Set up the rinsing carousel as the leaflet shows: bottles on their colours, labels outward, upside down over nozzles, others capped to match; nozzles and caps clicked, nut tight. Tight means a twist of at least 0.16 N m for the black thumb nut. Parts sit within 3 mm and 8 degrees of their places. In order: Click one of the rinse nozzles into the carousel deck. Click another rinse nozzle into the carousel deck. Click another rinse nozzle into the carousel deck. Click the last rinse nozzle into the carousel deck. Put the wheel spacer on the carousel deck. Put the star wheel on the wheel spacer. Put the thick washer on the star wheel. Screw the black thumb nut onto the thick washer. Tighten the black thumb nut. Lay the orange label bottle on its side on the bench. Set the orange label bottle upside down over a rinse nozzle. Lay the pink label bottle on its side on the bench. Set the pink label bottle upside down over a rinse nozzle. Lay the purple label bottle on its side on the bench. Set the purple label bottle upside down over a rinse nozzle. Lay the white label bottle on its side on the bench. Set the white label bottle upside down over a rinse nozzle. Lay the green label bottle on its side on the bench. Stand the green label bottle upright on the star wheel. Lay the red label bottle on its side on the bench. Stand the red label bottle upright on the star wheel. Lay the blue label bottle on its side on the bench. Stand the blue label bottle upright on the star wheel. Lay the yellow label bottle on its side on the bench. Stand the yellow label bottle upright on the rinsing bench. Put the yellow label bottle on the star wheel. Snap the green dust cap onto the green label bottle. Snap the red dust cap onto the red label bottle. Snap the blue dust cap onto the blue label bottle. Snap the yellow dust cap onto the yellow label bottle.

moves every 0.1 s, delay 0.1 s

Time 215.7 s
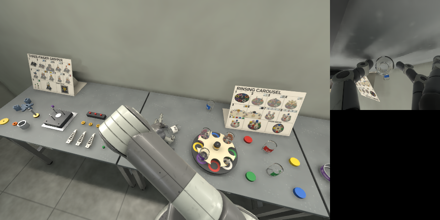C548 R507705384558566548449484584061t500457676i530624657m500541678r470625657e476575301

Rt500505500m500495500
Rt500505500m500495500
Rt500505500m500495500
Rt500505500m500495500
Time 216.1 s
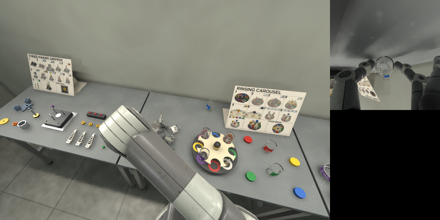C548 R507705384558566548449484584051t500461676i530625657m500535678r470625657e476575301

Rt500501500m500497500
Rt500509498i500496504m500484496r500497502
Rt500517495i500493506m500473491r500494505
R500499500t500521494i500493506m500468488r500493506
